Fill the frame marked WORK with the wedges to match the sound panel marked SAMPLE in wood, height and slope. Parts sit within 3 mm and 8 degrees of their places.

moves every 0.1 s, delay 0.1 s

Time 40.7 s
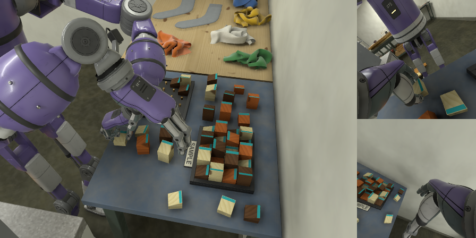C546 R491608343500600500594500467096t515488623i521606624m504606625r487607622e407590318 L456669401500600500599500489032t515477624i524429625m507429625r490460560e469600463

L535474549500502500500t502475493i498513497m499512496e508478542
L539486554500502500500t502478494i499512498m499511497r500499498e504486542
L539496555501502501500t502479494i499511497m499510497r500499498e500492538
L539500554501502501500t502480495e498494532
L539500554501502500500t501481495i499510497m500509497r500499499e497494529
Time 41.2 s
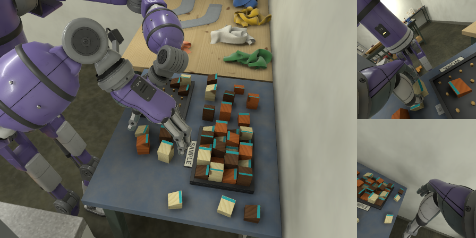C546 R491608343500600500594500467096t515488623i521606624m504606625r487607622e407590318 L476662429500600500599500485033t515477624i524429625m506429625r490458557e471593484

L539501554501503500500t502479495i499511498m500510497r500499499e496495525
L536501550t502476493i499512497m500511496e497496519
L530500542500502500500t502474492i498513497m500512496e497497514
L522500531t502475493
L513503517501501499500
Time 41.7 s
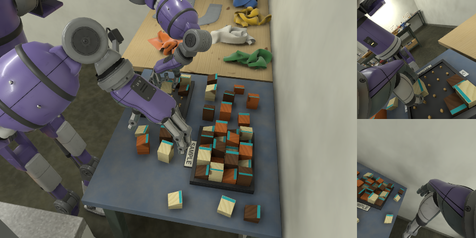C546 R491607343500600500594500467096t515488623i521606624m504606625r487607622e407590318 L492662453499600499598501482033t515477624i523429625m507429625r490457556e469591494

L505509506
L501517501
L500523500
L500521499
L500513500
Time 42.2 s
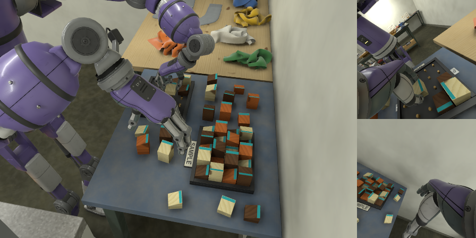C546 R491608343500600500594500467096t515488623i521606624m504606625r487607622e407590318 L493670455500600501598501481033t515477624i523429625m507429625r490457556e468595491

L500505500
hold
hold
hold
L501501499
L501503499
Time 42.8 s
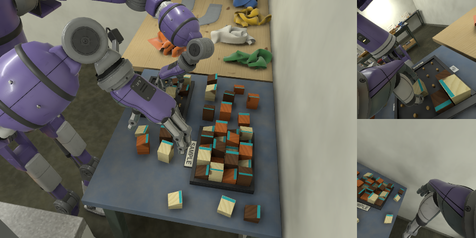C546 R491608343500600500594500467096t515488623i521606624m504606625r487607622e407590318 L494672455500600501598500482033t515477624i523429625m507429625r490457556e468596491

L500505500
L500506500
L500506500
L500506500
L500506500
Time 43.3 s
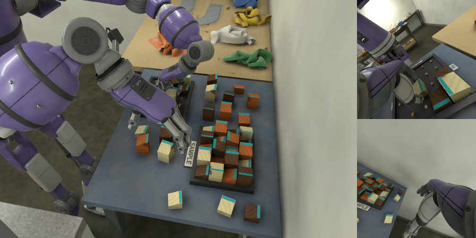C546 R491608343500600500594500467096t515488623i521606624m504606625r487607622e407590318 L494675455500600501598500481033t515477624i523429625m507429625r490457556e468598490

L500505500
L500505500
hold
hold
R500499500 Lt502477494i499511498m499511497
R496494502 L500501500t501489498i500505499m500505499
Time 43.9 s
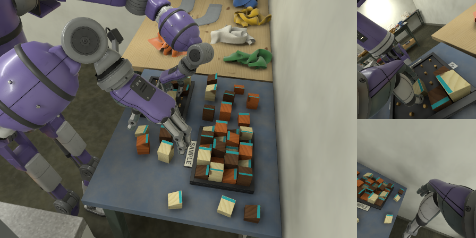C546 R491608343500600500594500467096t515488623i521606624m504606625r487607622e407590318 L494676455500600501598500482033t515477624i523429625m507429625r490457556e468599489

R489486506 L500500500t500501500i499500500m501500500
R476471514 Li500499500m500499500
R462459521 L500499500t500501500i500498500m500498500
R456463524e489474491 L500496500t500501500i500498500m500498500
R456474524e484469489 L500493500t500503500i500497500m500497500
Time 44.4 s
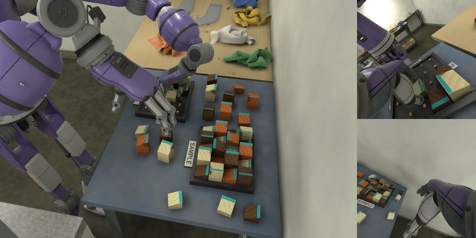C546 R479595350501600500594499467096t515488623i521606624m504606625r487607622e404582315 L494676455500600501598500481038t515479624i523427625m507427625r490457556e468598489

R468487516e486476492 L500487500t500504500i500497500m500497500e502490502
R482495509e491486495 L500482500t500503500i500498500m500498500r500501503
R493499504 L500480500t500505500i500496500m500496500r500502506
R498501501 L500480500r500503507
L501470500m499497500r500501506
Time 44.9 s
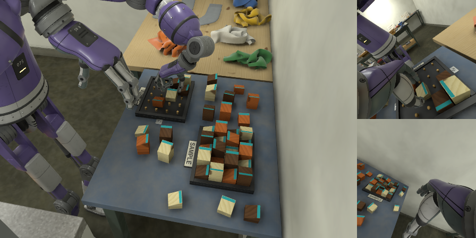C546 R467590356500600500594500467096t515488623i521606624m504606625r487607622e400576313 L493668455500600501598500481048t515485624i523422625m507422625r490459560e469593492

L500466501r500500504
L500473500i500499500
L500485500
L500495500501500501500r500500501
hold
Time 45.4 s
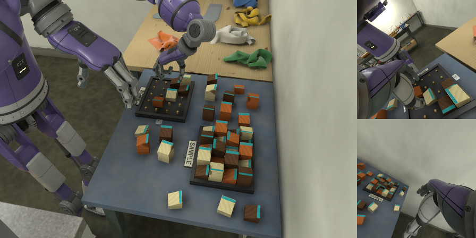C546 R467590356500600500594500467096t515488623i521606624m504606625r487607622e400575313 L494655455500600501598500482051t515487624i523420625m506420625r490459565e469589495

hold
hold
B503502504
B511506515
B523513532
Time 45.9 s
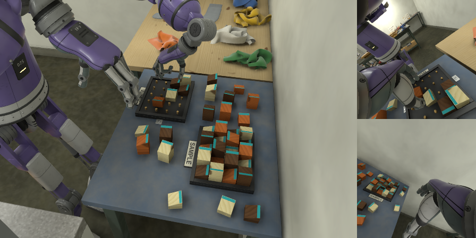C546 R469589357501600500595499468096t515488623i521606624m504606625r487607622e403575313 L494655457500600501599500483051t515487624i523420625m506420625r490459566e470589497

B535520548
B544526559
B549530568
B551531571
B549530569
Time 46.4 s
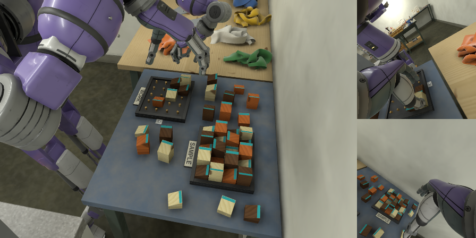C546 R509590387500600500599500490096t515488623i521606624m504606625r487607622e453576330 L512655490499600501600501505051t515487624i523420625m506420625r490459566e478589523

B544527561
B536522551
L498499499 B525515535
B513507518
hold
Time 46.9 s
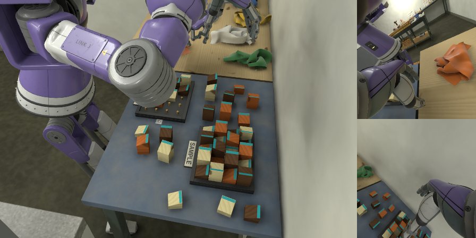C546 R534590415500600500600500506096t515488623i521606624m504606625r487607622e488575349 L520656517499600500598501521051t515487624i523420625m506420625r490459566e481589543

hold
hold
hold
hold
hold
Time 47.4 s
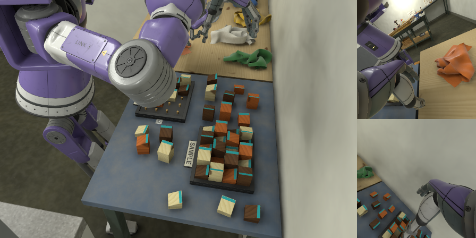C546 R533590414500600500600500506096t515488623i521606624m504606625r487607622e487575348 L519655516499600501598501521051t515487624i523420625m506420625r490459566e481589543

hold
hold
hold
hold
hold
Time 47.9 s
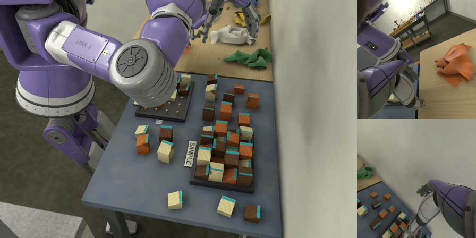C546 R533590414500600500600500506096t515488623i521606624m504606625r487607622e487575348 L519655516499600501598501521051t515487624i523420625m506420625r490459566e481589543

Ri501500500r500489501
Ri502500500m501500500r500458494
Ri502500500m502500500r502437467
Rm502500500r503451448
Rr502480458
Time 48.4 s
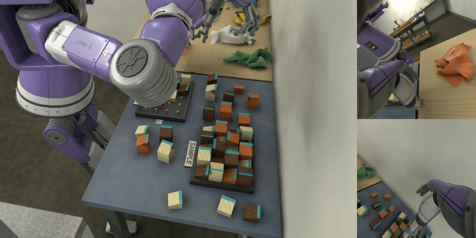C546 R533590414500600500600500506096t515488623i523606624m506606625r489542589e487575348 L519655516499600501598501521051t515487624i523420625m506420625r490459566e481589543

Rr501497480
Rr500499493
Ri500498501r500500495
R500502500t500506501i500491501m500494500
R500505500t500511501i500486501m500488500
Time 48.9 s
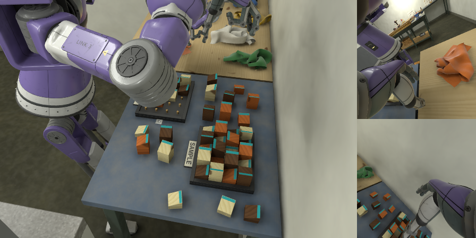C546 R533590414500600500600500506096t515489623i523602625m506605625r490540566e487576348 L519655516499600501598501521051t515487624i523420625m506420625r490459566e481589543

R500514499t500512501i501488500m500488500
R500526498t500513500i501490500m500488500
R500537491500502500500t500512500i500489500m500488500
R500545479500504500500t500512500i500491500m500488500
R500549463500507500500t500505500i500496500m500495500
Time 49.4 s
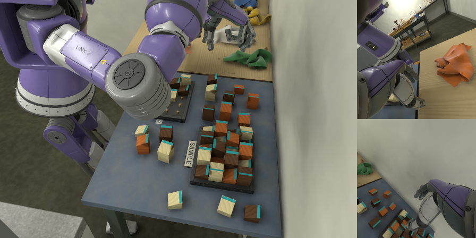C546 R533605410500600500600500503059t515509624i524582626m506584625r490540566e482583343 L519655516499600501598501521051t515487624i523420625m506420625r490459566e481589543

R499551447500510500500t500504500i500498500m500496500
R499549437500512500500t500503500i500497500
R499550433500513500500t500512499i499493499m500494499r500500498
R500551431500514500500t500502500i500499500m500498500r500499500
R500549433500513500500t500498500i500502500m500501500r500500501
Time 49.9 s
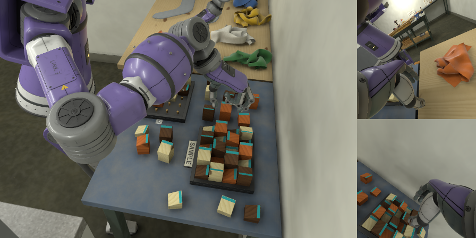C546 R533632378500600500598500481043t515519624i523576625m506578625r490540565e458588326 L519655515499600501598501521051t515487624i523420625m506420625r490459566e481589543

R499550432500513500500r500500501
R499549434500513499500m500501500
R500549442500511499500
R500549454500509500500
R500546470500506500500
